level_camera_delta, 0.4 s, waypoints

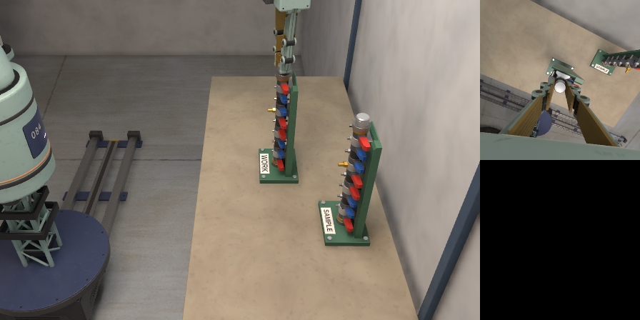R 114 601 1168, 0 100 0, 27 0 -96, 30. Base. Camera 977, 0 63 78, 100 1 0

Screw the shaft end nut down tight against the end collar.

R500499501500500500515 B500500500
